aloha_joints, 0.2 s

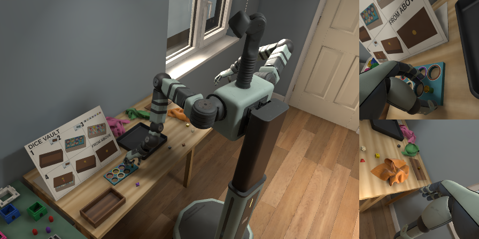R joints 157 67 -10 101 14 -26 -100, 438 -408 212, 0 2 -100, 73 68 2, 81, tips 13 -10 103, 18 89 104, 3 90 105, -11 90 102. L joints 94 -7 -17 117 20 40 72, 367 365 38, 1 0 -100, -61 -79 -1, 45, tips 13 -9 105, 19 -68 105, 5 -65 105, -8 -34 55. Torso joints 826. Base. Camera -529 970 1194, 55 -57 -62, -67 -73 8
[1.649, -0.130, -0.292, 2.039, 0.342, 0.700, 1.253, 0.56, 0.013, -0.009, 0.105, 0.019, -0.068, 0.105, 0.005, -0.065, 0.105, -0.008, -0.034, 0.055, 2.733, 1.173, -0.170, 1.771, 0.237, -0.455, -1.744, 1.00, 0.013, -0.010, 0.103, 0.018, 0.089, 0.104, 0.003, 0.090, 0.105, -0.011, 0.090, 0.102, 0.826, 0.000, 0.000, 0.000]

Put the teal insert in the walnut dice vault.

[1.632, -0.128, -0.288, 2.022, 0.350, 0.698, 1.260, 0.39, 0.013, -0.018, 0.105, 0.020, -0.063, 0.105, 0.005, -0.060, 0.105, -0.008, -0.034, 0.056, 2.733, 1.173, -0.170, 1.771, 0.237, -0.455, -1.744, 1.00, 0.013, -0.010, 0.103, 0.018, 0.089, 0.104, 0.003, 0.090, 0.105, -0.011, 0.090, 0.102, 0.826, 0.000, 0.000, 0.000]
